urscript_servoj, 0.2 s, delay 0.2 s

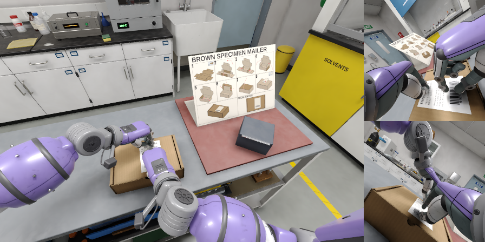R joints 25 21 -53 122 141 63 -122, 430 -7 87, 53 7 -85, 84 10 53, 1, tips 15 37 123, 16 62 126, 7 44 74, -10 40 66. L joints 73 36 -72 95 70 -34 -13, 507 -13 84, 13 -24 -96, -44 86 -27, 0, tips 15 -47 122, 21 -54 127, 4 -47 123, -12 -51 122. Torso joints 471. Base. Head -17 46. Camera 142 -24 561, 67 -21 -72, -30 -96 0
servoj([0.4360, 0.3745, -0.9206, 2.1304, 2.4613, 1.0983, -2.1284]) # right
rq_move(253) # right
set_thumb([0.015, 0.037, 0.123]) # right
set_index([0.016, 0.062, 0.126]) # right
set_middle([0.007, 0.044, 0.074]) # right
set_ring([-0.010, 0.040, 0.066]) # right
servoj([1.2663, 0.6197, -1.2633, 1.6509, 1.2140, -0.5949, -0.2322]) # left
rq_move(255) # left
set_thumb([0.015, -0.047, 0.122]) # left
set_index([0.021, -0.054, 0.127]) # left
set_middle([0.004, -0.047, 0.123]) # left
set_ring([-0.012, -0.051, 0.122]) # left
set_torso([0.471])
set_base([0.000, 0.000, 0.0000])
set_head([-0.3007, 0.8002])

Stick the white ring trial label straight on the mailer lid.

servoj([0.4429, 0.3759, -0.9239, 2.2122, 2.4925, 1.1713, -2.1867]) # right
rq_move(200) # right
set_thumb([0.014, 0.016, 0.126]) # right
set_index([0.015, 0.063, 0.125]) # right
servoj([1.2894, 0.6463, -1.2470, 1.7005, 1.2124, -0.6409, -0.1949]) # left
set_thumb([0.016, -0.058, 0.117]) # left
set_index([0.020, -0.041, 0.121]) # left
set_middle([0.004, -0.046, 0.123]) # left
set_base([0.000, 0.000, -0.0001])
set_head([-0.2997, 0.8001])
